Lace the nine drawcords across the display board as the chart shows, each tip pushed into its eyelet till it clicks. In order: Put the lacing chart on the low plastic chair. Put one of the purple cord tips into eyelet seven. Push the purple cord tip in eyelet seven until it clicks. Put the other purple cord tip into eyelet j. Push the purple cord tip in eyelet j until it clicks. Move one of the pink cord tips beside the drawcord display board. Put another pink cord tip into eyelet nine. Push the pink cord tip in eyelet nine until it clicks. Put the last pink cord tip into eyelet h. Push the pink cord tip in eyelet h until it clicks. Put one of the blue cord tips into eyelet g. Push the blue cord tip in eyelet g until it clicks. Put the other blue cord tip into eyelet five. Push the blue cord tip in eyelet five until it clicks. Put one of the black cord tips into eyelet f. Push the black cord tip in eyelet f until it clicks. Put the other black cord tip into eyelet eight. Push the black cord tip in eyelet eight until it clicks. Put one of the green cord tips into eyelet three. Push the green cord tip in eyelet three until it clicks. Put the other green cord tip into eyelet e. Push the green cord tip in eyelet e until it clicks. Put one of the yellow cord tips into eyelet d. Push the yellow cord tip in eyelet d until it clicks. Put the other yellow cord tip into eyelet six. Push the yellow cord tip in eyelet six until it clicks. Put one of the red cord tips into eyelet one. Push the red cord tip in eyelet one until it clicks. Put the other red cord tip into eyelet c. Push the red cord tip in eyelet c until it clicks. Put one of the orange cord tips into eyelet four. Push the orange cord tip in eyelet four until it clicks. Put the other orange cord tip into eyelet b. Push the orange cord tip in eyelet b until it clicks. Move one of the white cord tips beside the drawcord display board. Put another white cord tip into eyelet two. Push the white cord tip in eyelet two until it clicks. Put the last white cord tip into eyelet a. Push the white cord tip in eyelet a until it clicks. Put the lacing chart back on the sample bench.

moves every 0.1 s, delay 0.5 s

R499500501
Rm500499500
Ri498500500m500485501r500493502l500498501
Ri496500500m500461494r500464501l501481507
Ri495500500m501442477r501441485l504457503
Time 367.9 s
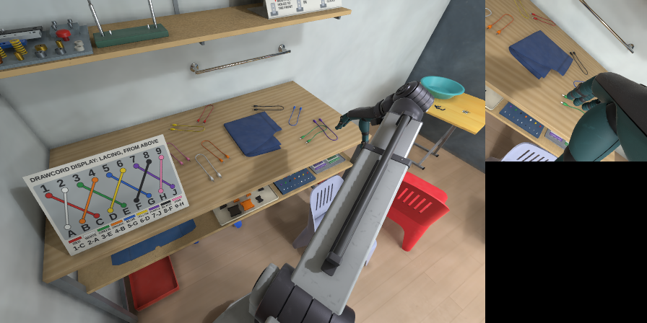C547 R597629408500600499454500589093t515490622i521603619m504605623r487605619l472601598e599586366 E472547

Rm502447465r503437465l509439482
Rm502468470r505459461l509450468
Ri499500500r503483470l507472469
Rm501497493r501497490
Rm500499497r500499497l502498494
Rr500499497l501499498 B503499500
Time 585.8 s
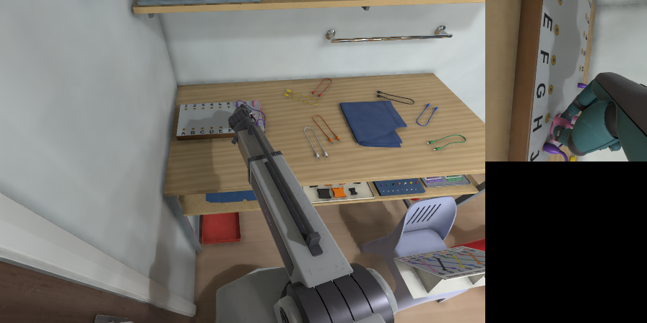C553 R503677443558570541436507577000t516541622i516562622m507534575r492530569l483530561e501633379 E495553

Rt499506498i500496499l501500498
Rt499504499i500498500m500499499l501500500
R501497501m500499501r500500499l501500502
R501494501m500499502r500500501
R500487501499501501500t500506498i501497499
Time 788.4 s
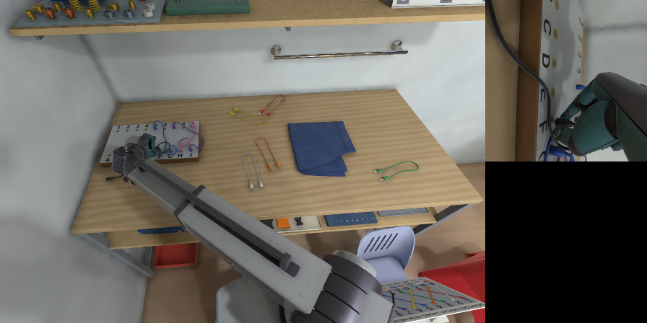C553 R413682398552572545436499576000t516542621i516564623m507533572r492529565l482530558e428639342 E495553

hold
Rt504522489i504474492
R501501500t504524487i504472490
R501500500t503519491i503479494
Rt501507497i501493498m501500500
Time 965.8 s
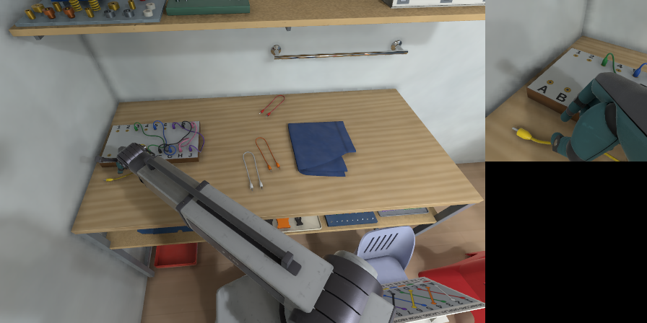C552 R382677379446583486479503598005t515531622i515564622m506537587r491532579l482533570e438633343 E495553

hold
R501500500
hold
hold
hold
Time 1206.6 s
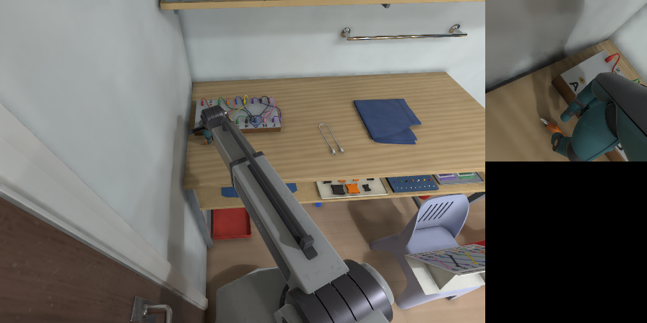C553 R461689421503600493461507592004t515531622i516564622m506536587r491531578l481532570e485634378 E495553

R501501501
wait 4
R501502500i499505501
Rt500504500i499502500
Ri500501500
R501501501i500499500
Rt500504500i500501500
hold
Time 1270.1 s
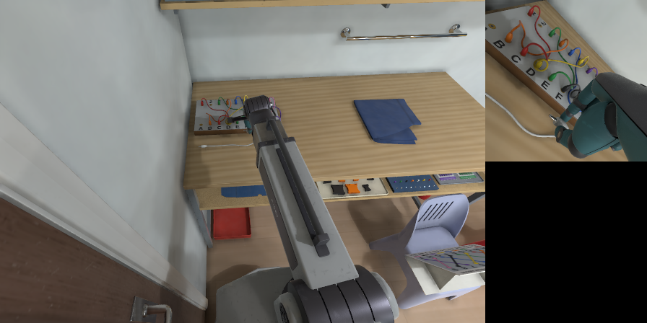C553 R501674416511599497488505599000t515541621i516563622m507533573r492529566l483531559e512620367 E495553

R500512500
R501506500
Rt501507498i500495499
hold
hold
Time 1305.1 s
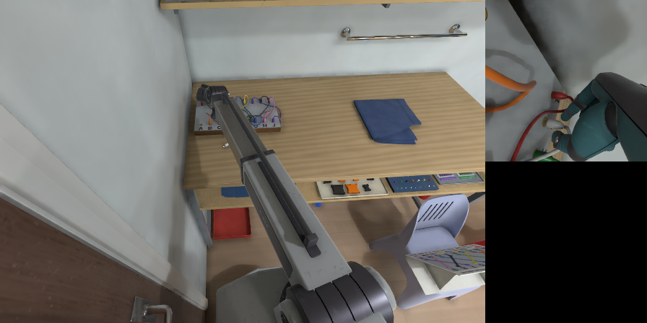C553 R460679479525572565407500536000t515536623i516564622m506536587r491531578l482532570e483637416 E495553

Ri500499500
Ri501496499
Ri501495499
hold
Rt500499500i499503500
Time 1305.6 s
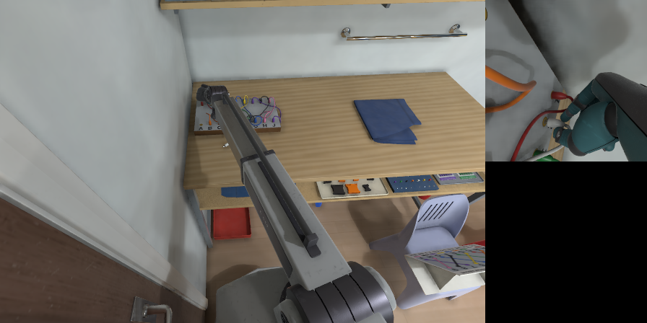C553 R460679479525572565407500536000t515539623i515565623m506537587r491531578l482532570e483637416 E495553

Ri499504501
hold
hold
Ri500498500
Ri501496499
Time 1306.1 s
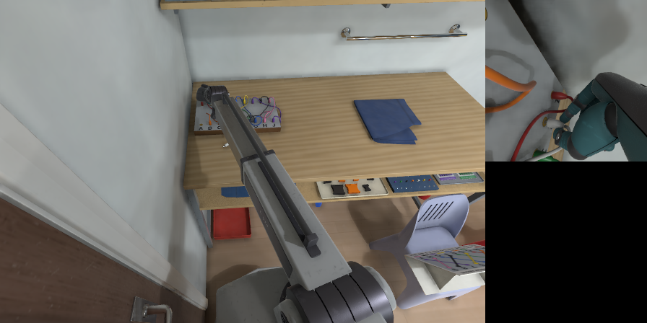C553 R460679479525572565407500536000t515537622i516561622m506536587r491531578l482532570e483637416 E495553

Ri501495499
Rt500499500
Ri499503500
Ri499504501
hold
Ri499503500
Ri500499500
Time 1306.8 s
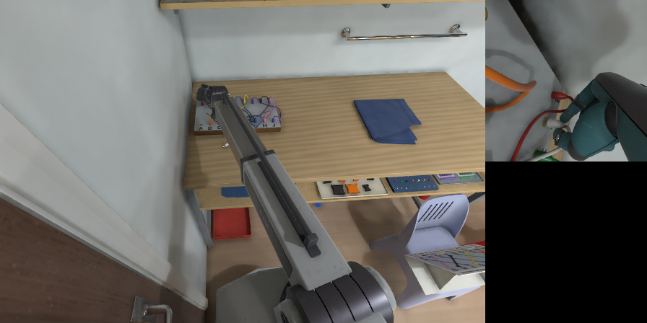C553 R460679479525572565407500536000t515537622i516561622m506536587r491531578l482532570e483637416 E495553

Ri500498500
Rt500499500i500500501
Ri500499500
Ri500496499
hold
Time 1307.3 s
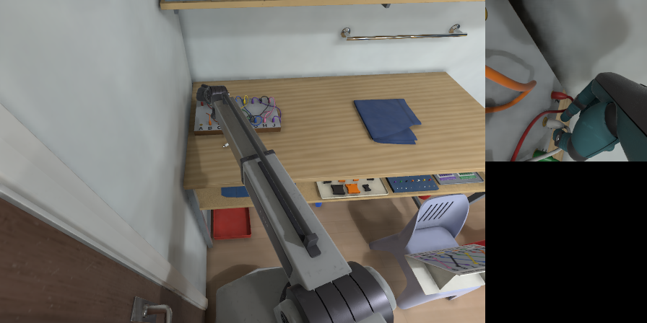C553 R460679479525572565407500536000t515536622i515565622m506536587r491531578l482532570e483637416 E495553

Rt500499500
Ri499503500
Ri499504501
Ri499504501
hold
Ri500499500
Ri501496499
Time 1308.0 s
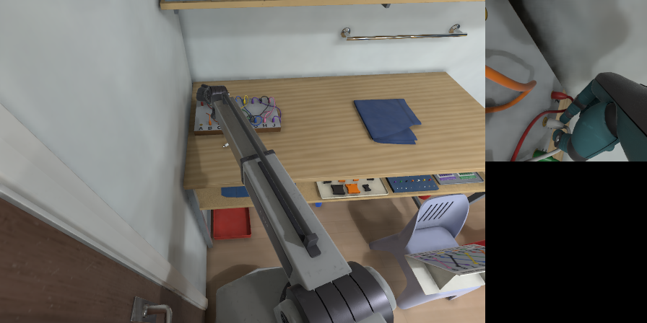C553 R460679479525572565407500536000t515535622i516560622m506536587r491531578l482532570e483637416 E495553

Ri501495499
hold
Ri499503501
Rt500499500
hold
Ri500498500
Ri501496499
Ri501495499
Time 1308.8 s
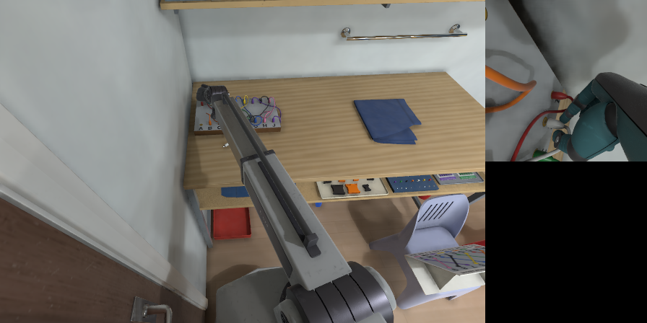C553 R460679479525572565407500536000t515534622i516562622m506536587r491531578l482532570e483637416 E495553

hold
Ri499504501
Rt501501500i499508501
Rt501510497i500497499m500499498r500499498l501500499
Rt503522492i503482495m500498496r500499496l502499496
Rt500499501i500501500m500500501r499500500l500501501
Rt500498501i499504501m500501501r500500501l500501502
R502500500t501508497i501493498m500500499r500500499l500500501
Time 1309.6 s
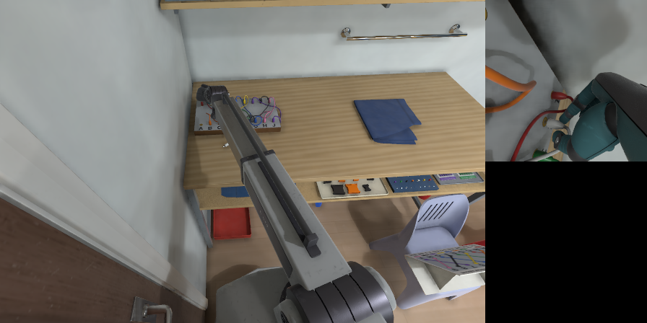C553 R460679479525572565407500536000t514534622i516561622m506536587r491531578l482532570e483637416 E495553

Rt502520491i503481494m501498496r501499496l501499496
R502501501t503523489i504476492r500499496l502499496
Rt502517492i503483494m500498496r500499496l502500496
R501502500t502518491i503481493m500498496r500499496l502500496
R502504500t502523489i502476491m500498496r500499496
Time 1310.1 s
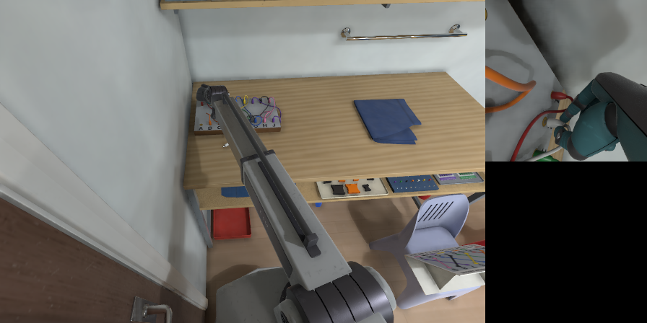C553 R460679479525572565407500536000t515538621i516563622m506536586r491531578l482532570e484637416 E495553

R502504500m500498496r500499496l501499496
R502505500m500499496r500499496l500499496
R502506501t503523489i503474490r500499496
R502506501t503524489m501499496r500499496l500500498
R502507501m501499496r500500496l500501498
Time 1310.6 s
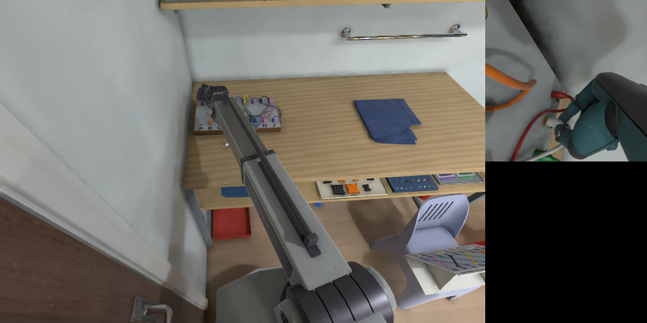C553 R460679479525572565407500536000t516542620i517560622m506535583r492530572l484531563e484637416 E495553

R502507501
R503508501t504525487m500499496r500500497
R503508501
R502507501i504474489m500499496r500500497
hold
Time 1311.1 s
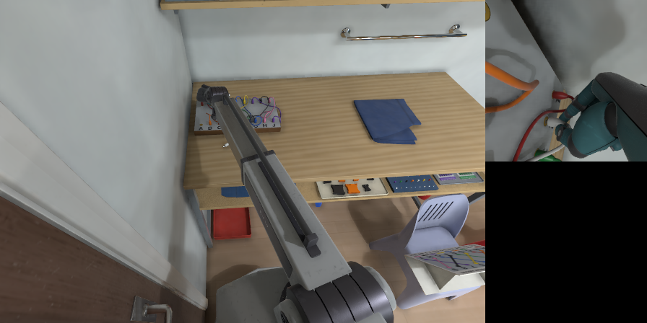C553 R460678478525572565407499537000t515542621i517560622m506535580r492528567l483530558e483636414 E495553

R502505501m500499496r500501498
hold
Rm500499496
Rt505524488i504474490
R502502500t504516492i503480493m500500501r499500502l501500503
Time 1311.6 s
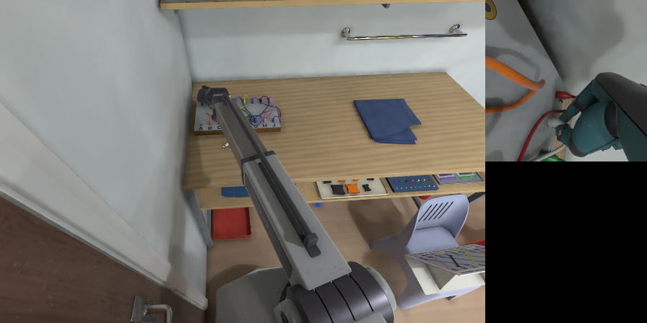C553 R461681479525572565407499536000t514543621i517560622m506535578r492528565l483531557e484639416 E495553

R502500500t502500498i501493498m500501503r500499506l501499507
R502500501t501489501i499502500m500501508r499501509l499501509
R502500500t501487501i499504500m500501507l499501511
R501495498t501488502i499504501m500502507r499501505
R500489495t500494501m500501503r500501503
R501484490497501501500t500499500m500501503r500501503
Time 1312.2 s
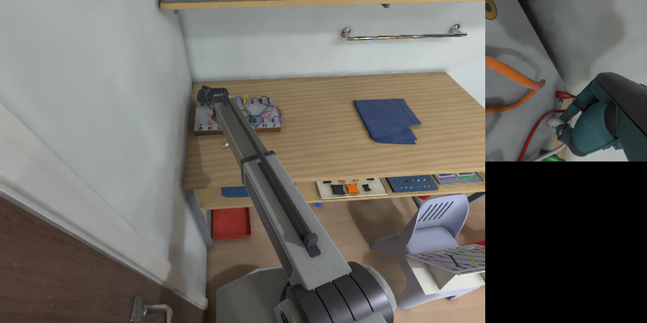C553 R461679478525572565407500537000t514543621i516561622m506534574r492529565l483531558e483637414 E495553

R503480486494504502500i500499500m500500504l500501502
R506482483491507503500r500501501
R509487482489509505500m500500502
R512490482487509507500
R513494482486510507500
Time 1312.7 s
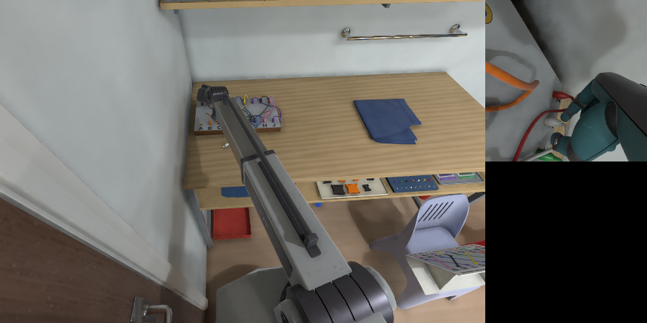C553 R461678477525572564407500536006t515530622i515565623m506536583r491530576l482531569e484634413 E495553

R514496483487511507500
R515497484487511508500
R515499485487510509500
R514499485488510509500
R515500484488510509500
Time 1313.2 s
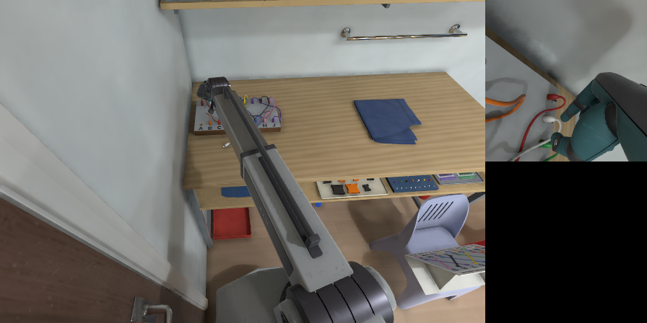C553 R465671466526585545413500549004t515531622i515564622m506536587r492531578l482532570e487623409 E495553

R516500484488510510500
R515500485489510510500
R515500485489510511500
R516501484490511511500
R516501484490511511500
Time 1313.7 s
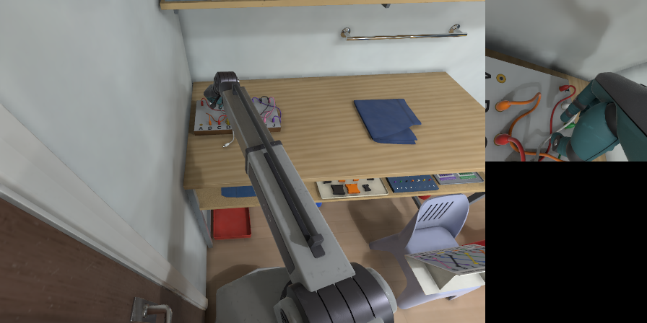C553 R472670456518597519425501566004t515531622i515564622m506536587r492531578l482532570e495619407 E495553

R516501484490510512500
R516502484491510512500
R517502484492510512500
R516501483492510513500
R516502483493510514500
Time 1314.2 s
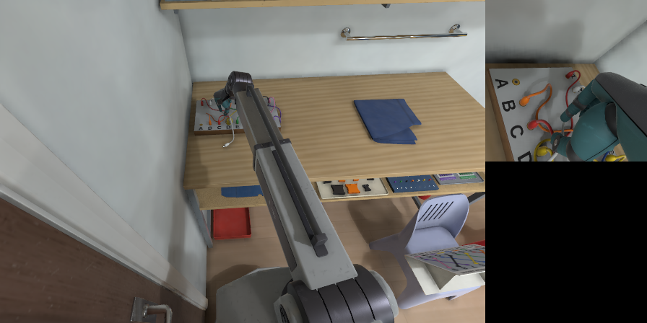C553 R479670446499600498439501579004t515531622i515564622m506536587r492531578l482532570e507619403 E495553

R516503483493511513500
R516503483494511513500
R516503483494510514500
R515504483495510514500
R514506483496510514500
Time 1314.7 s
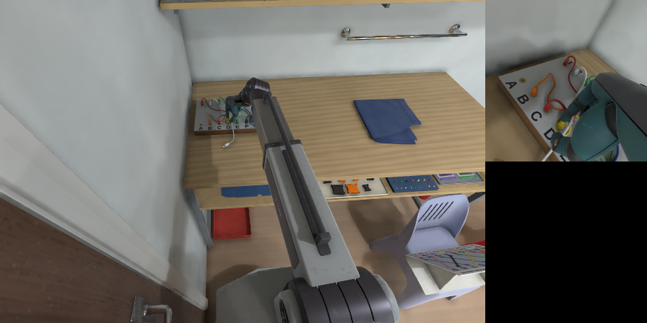C553 R487671437473595485455502590004t515531622i515564622m506536587r492531578l482532570e521623395 E495553

R512509482496510514500
R511512483496510513500
R506516486497508511500
R501519490499505508500
R497518495
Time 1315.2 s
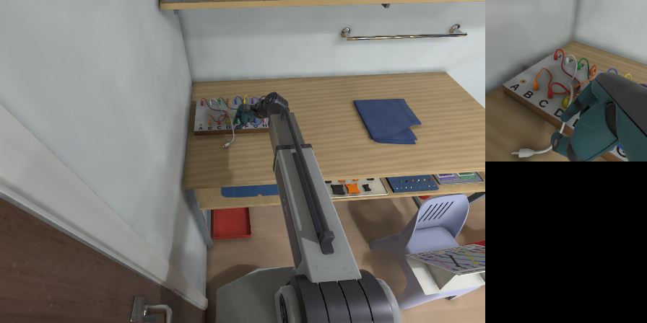C553 R494672427446583484474502597004t515531622i515564622m506536587r492531578l482532570e534630383 E495553

R496514498499501501500
R498507500
hold
R500500501
hold
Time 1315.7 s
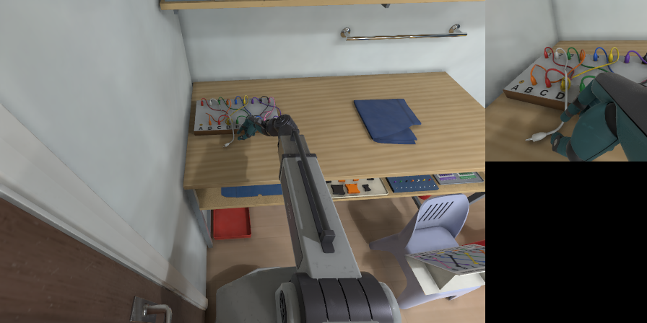C553 R496680419429569489488503599004t515531622i515564622m506536587r492531578l482532570e538642373 E495553

hold
hold
hold
R500501501
hold
hold
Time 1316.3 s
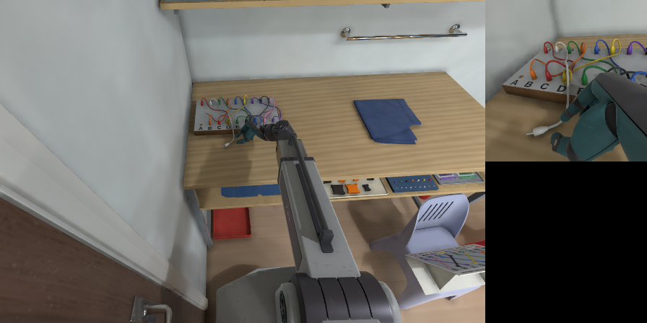C553 R495683419429569489488503599004t515531622i515564622m506536587r492531578l482532570e537644373 E495553

hold
R501495501500499499500
R500491501500498498500
R498491502501495497500
R496493504501492495500
R495496505501490492500
R494498505501488490500
R493498506502486490500
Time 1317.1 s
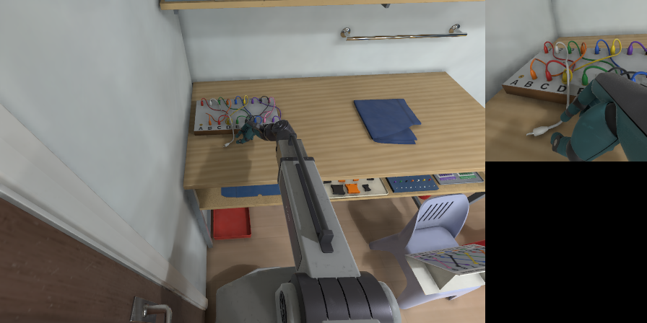C553 R495681419430570488487504599004t515531622i515564622m506536587r492531578l482532570e537642374 E495553

R492499506503485490500
R492500506503485490500
R493499505504486490500
R493500505505486490500
R493500505505487491500
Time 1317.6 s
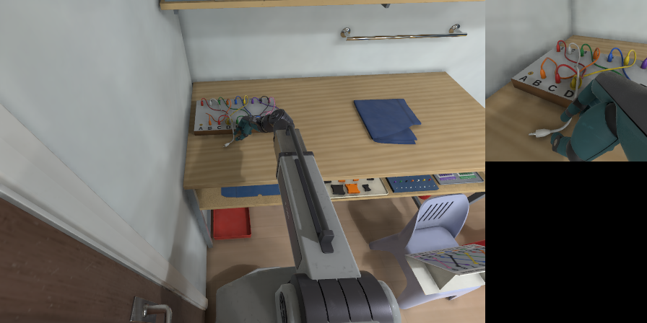C553 R493679421443579478470504595004t515531622i515564622m506536587r492531578l482532570e533636382 E495553

R494499504504489493500
R495499503503491494500
R497500502502493496500
R499500501502496498500
R500500501501498499500
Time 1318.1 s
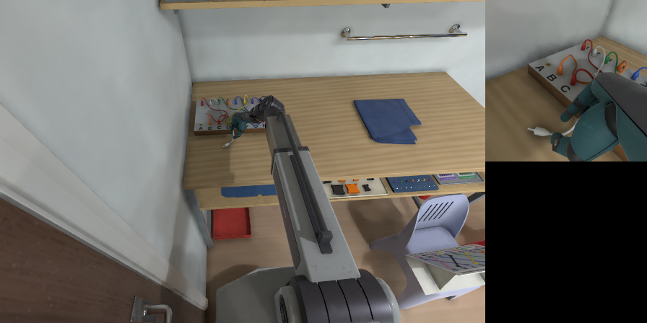C553 R489679423466590472446506584004t515531622i515564622m506536587r492531578l482532570e526631391 E495553

hold
hold
hold
R498505497
R495510494
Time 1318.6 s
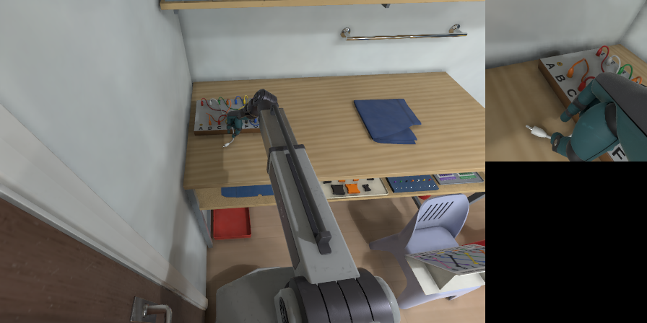C553 R488679424478594473436506576004t515531622i515564622m506536587r492531578l482532570e523629394 E495553

R492515492
R491518491
R493517492
R496515494
R498510497
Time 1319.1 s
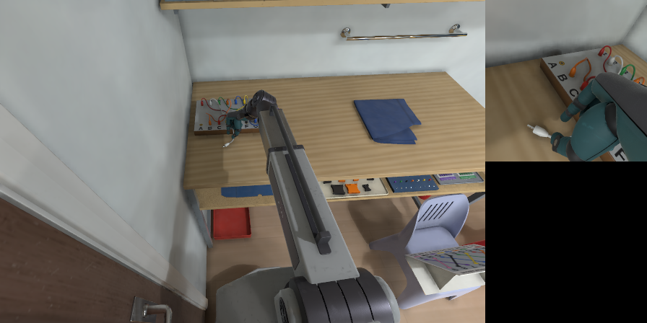C553 R486682423478594473435507576004t515531622i515564622m506536587r492531578l482532570e522631393 E495553

R499506499
R500503500
hold
hold
hold
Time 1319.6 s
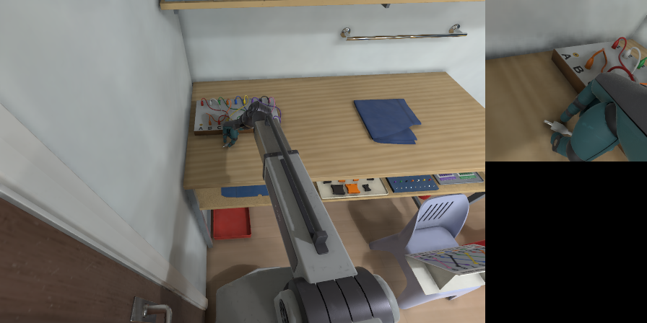C553 R483690419478594473435507576004t515531622i515564622m506536587r492531578l482532570e519638389 E495553

R501501501
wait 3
R501502500
Rt499503500i500497499
Rt500504500i501495499
R500501501i500497499
R500501501t500504500i500502500
Rt499504500i499504501
Rt499504500i499505501
Rt499505500i499508501
Rt499506500
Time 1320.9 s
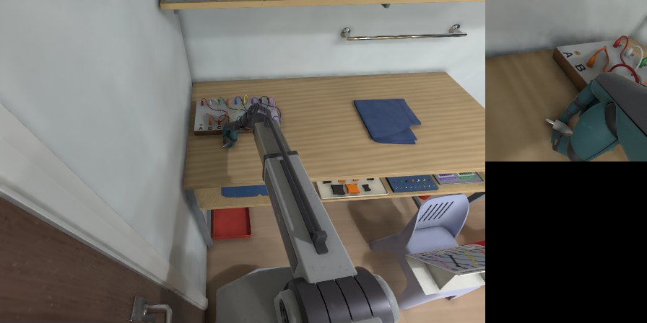C553 R483691419478594473435506576001t516532622i516561622m506536587r492531578l482532570e519639389 E495553

hold
Rt499506499
Rt499506499
Rt499505499i500499500
Rt500505498i501492499m500499499r500500499l501500500
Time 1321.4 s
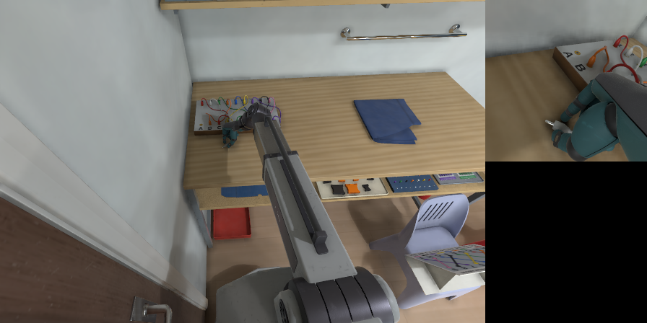C553 R483690419478594473435507576001t516536623i515567623m506536587r492531578l482532570e519638390 E495553

R500501500t500507496i501489498m500498496r500499496l501499496
Rl502499496
Rt500507497i501494499m500498496r500499496
Rt499505499i500498500m500498496r500499496l501500496
Rt499504499m500498496r500499496l501500497
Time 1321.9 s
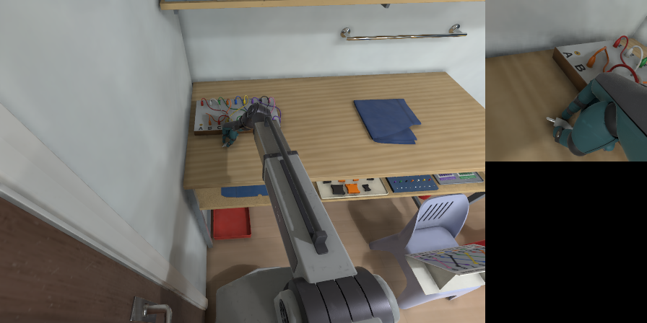C553 R483690419478594473435507576000t516540623i515570623m506537587r492531578l482532570e519638390 E495553

Rt500504499m500498496r500499496
Rm501498496r500500497
Rt500505499i500497500m501499496
R501500501
hold
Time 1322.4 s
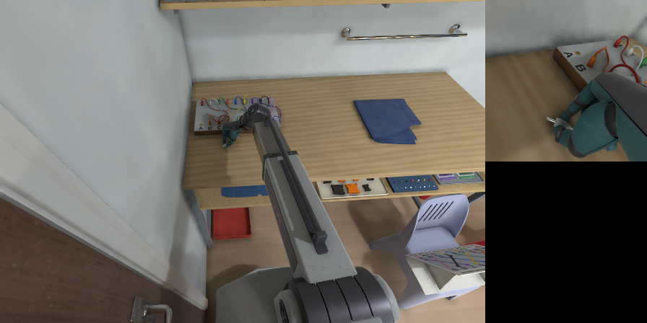C553 R483690419478594473435507576000t516541622i515564622m506535584r492530573l483531565e519638389 E495553

hold
hold
hold
hold
R501494501
